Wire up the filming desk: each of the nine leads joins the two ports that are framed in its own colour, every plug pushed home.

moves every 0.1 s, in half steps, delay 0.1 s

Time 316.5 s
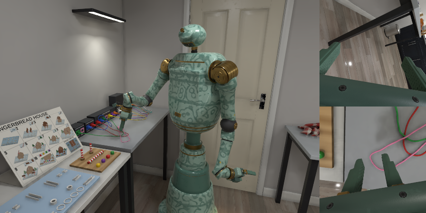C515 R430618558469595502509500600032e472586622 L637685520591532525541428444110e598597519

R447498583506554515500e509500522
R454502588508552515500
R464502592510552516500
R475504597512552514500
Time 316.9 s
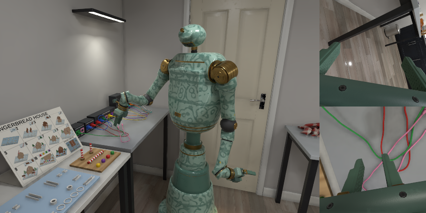C515 R421617573463591517543500590032e474586626 L637685520591532525541428444110e598597519

R485504601512552514500
R493504600512552514500
R498506595515552510500
R500514579517552509500
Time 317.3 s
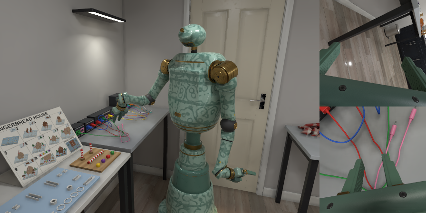C515 R417618595464585539574501567032e478587631 L637685520591532525541428444110e598597519

R501524557517550509500
R504532529513540506500
R503532509510526503500
R502522498506514501500
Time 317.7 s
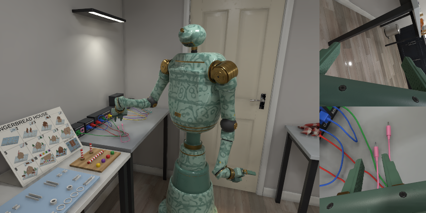C515 R417623608477578558593500536032e482590625 L637685520591532525541428444110e598597519

hold
hold
hold
R497514518498500500489
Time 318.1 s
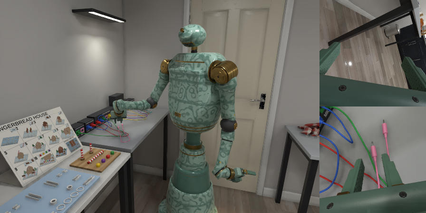C515 R417626608481576562595500530032e482591622 L637685520591532525541428444110e598597519

R493530535498502502500
R492538539
R493538533498502500500
R495534519
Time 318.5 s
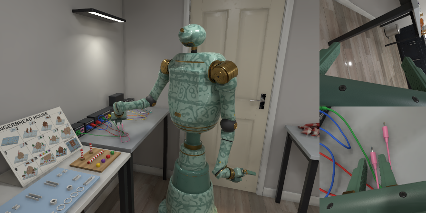C515 R416631614481577561596501529021e480588629 L637685520591532525541428444110e598597519

R499528510
R500520502500500500500
R500514500
hold
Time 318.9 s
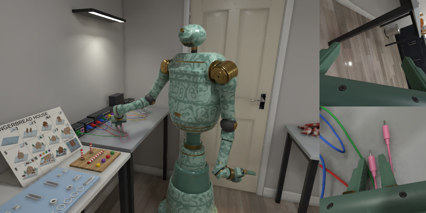C515 R415638617482577561596500528021e478586632 L637685520591532525541428444110e598597519

hold
hold
R500500500500500500479
hold
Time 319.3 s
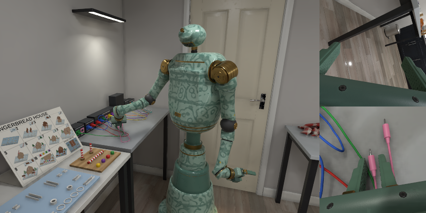C515 R415638617481577561596500528017e478586631 L637685520591532525541428444110e598597519

hold
hold
R502502500
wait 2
R507476481
R512444463500496500500
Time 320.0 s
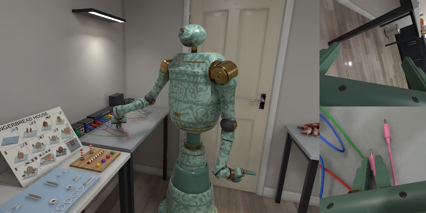C515 R415637615482577561596500528011e479587630 L637685520591532525541428444110e598597519

R508410461500488502500
R495394465502478500500
R459412453502462500500
R421442433502450500500
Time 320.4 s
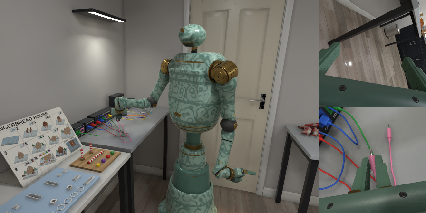C515 R415619607473577558591501541011e482590625 L638685520591532525541428444110e598597519

R403474421500446500500
R400496410500444500500
R407506405500444500500
R414514402498446500500
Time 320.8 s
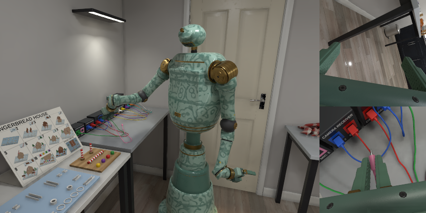C515 R395615589453576545568499573011e464579624 L637685520591532525541428444110e598597519

R418538415498446502500
R421560435498448502500
R432560471498462502500
R443550501498476502500
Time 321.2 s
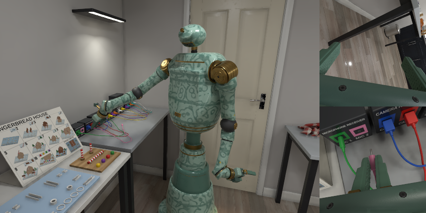C515 R377625573441577525538499593011e454571616 L637685520591532525541428444110e598597519

R456530512498486502500
R466512511
R481502507
hold
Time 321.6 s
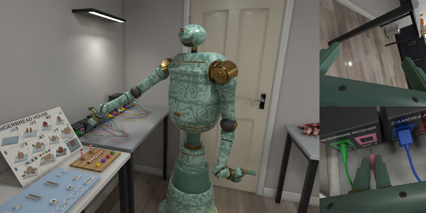C515 R368631575439577519530500595011e452569613 L637685520591532525541428444110e598597519

hold
R500500502
hold
R496496499
R490492499502500502500
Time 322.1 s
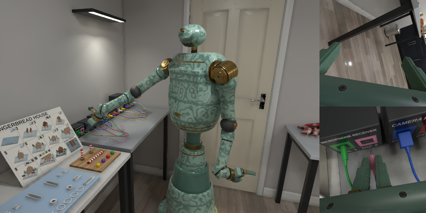C515 R368631575439577519530500595011e452569613 L637685520591532525541428444110e598597519

R488492498
R490494500
R491498503
R491500503
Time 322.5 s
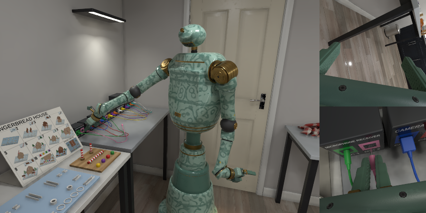C515 R366629575438576520530500595011e451568611 L637685520591532525541428444110e598597519

R490498502
R489498504
R489498504
hold
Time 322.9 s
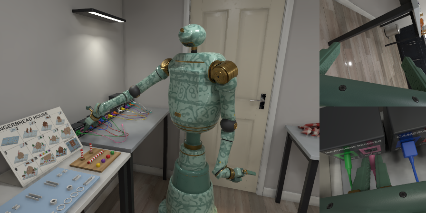C515 R364629576438576520530500595011e450567610 L637685520591532525541428444110e598597519

hold
hold
hold
R487498504
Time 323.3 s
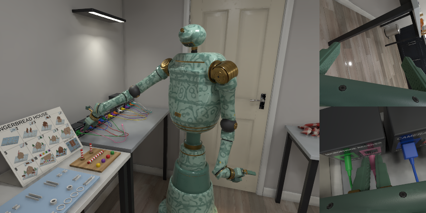C515 R363629576439576519530500595011e450567609 L637685520591532525541428444110e598597519

R478498509
R476498509
R474498510
R478498509
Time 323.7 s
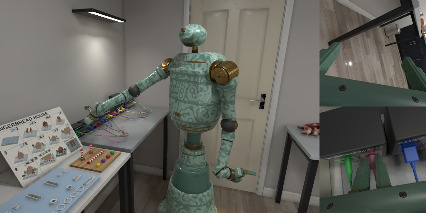C515 R361629576440577519530500595011e450566607 L638685520591533525541428444110e598597519

R483498507
R491498503
R502498500
R504498501
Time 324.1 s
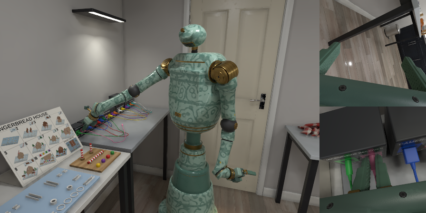C515 R361629576439577520530500595011e449566607 L637685520591532525541428444110e598597519

hold
hold
hold
R502498500500500500521
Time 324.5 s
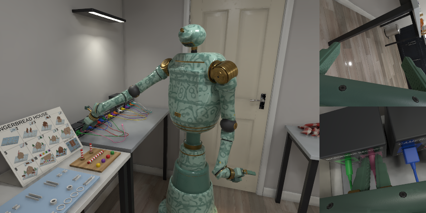C515 R361629576438576520530500595011e450566609 L637685520591532525541428444110e598597519

hold
hold
hold
hold
hold
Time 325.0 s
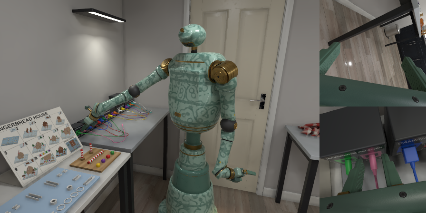C515 R362629576438576519530500595032e450566609 L637685520591532525541428444110e598597519

R519476497500502500500
R541454494500506500500
R565444498500518500500
R582444508500532500500
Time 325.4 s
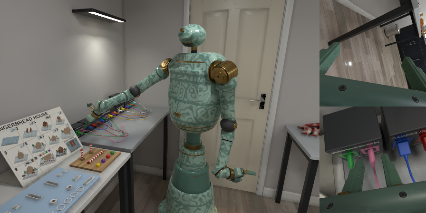C515 R368623576439576522534500594032e451567613 L637685520591532525541428444110e598597519

R588462536500538500500
R589484566500540498500
R586498584500540498500
R586502590502540498500
